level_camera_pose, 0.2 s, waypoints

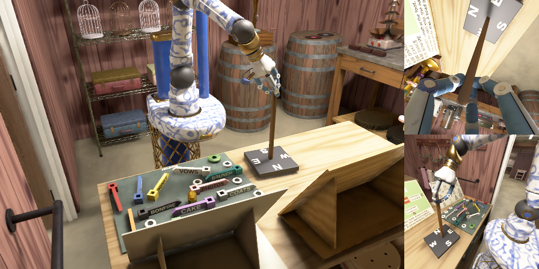R 250 413 1064, 49 87 7, -13 -1 99, 5, tips 0 -20 146, 5 4 146, -4 3 145. Base. Camera 731, -2 48 88, 100 4 0
R562603516549587507487499599005t500500500i500500500m500500500 B500500500

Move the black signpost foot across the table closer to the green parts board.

R561602516549587506487500599034t500530481i467481468m532481467
